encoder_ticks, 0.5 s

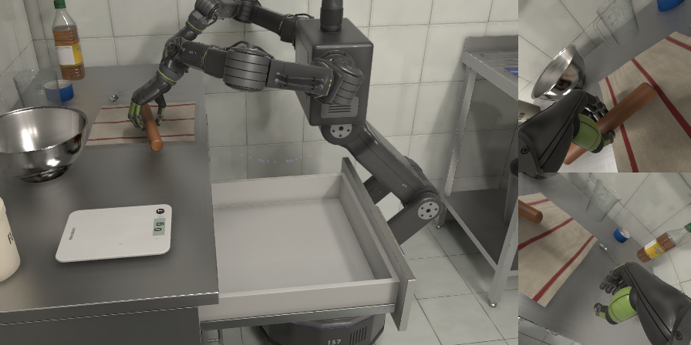R joints 98 56 -79 119 -110 86 -117, 473 -205 999, 0 0 -100, 100 0 0, 27, tips 15 26 124, 21 68 125, 4 69 126, -12 69 122, -28 71 109. L joints -67 146 72 102 71 -72 79, 548 126 964, 0 1 -100, -99 -13 0, 28, tips 16 -27 124, 21 -70 125, 4 -69 125, -13 -68 121, -27 -67 110. Torso joints 334. Base. Camera 379 1450 1572, -9 -86 -51, -99 10 -1
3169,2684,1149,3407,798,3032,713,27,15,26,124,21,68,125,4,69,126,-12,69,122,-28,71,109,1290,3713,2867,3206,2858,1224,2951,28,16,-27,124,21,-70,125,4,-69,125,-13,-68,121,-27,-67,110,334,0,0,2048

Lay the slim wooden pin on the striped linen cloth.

3169,2685,1149,3409,797,3032,714,28,15,25,124,21,68,125,4,68,125,-12,69,122,-28,71,109,1356,3663,2807,3242,2895,1269,2915,14,17,-48,117,21,-56,121,4,-63,123,-13,-66,120,-27,-67,110,334,0,0,2048
